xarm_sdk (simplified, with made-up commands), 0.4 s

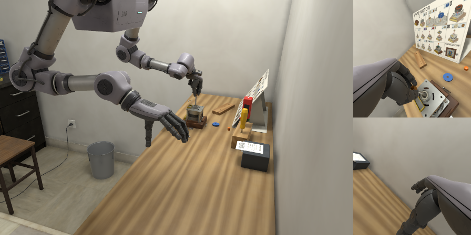R 323 -291 287, 35 -8 -93, 93 13 34, 96, tips 15 -12 123, 26 105 124, 5 106 125, -16 106 122, -40 102 103. L 240 434 185, 1 2 -100, -26 -97 -2, 9, tips 15 -34 124, 21 -57 125, 5 -58 126, -12 -42 57, -27 -39 52. Base. Camera 544 -918 658, -27 87 -41, 95 31 3
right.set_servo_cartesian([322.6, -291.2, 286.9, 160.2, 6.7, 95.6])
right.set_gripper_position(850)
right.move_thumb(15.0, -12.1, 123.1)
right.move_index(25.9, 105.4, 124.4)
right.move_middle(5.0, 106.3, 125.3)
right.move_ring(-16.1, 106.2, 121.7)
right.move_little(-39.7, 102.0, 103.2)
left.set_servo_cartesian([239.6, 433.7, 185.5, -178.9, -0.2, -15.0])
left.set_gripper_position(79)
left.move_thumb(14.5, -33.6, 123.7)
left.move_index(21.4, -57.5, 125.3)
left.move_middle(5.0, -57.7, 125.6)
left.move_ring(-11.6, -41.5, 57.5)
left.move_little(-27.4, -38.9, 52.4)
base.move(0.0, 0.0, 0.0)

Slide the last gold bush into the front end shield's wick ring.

left.set_servo_cartesian([239.8, 433.2, 176.6, -178.9, -0.3, -15.1])
left.set_gripper_position(0)
left.move_thumb(15.0, -39.9, 122.0)
left.move_index(21.4, -54.5, 124.1)
left.move_middle(5.0, -54.3, 124.3)
left.move_ring(-11.5, -41.5, 57.4)
left.move_little(-27.2, -38.8, 52.9)
base.move(0.0, 0.2, 0.0)
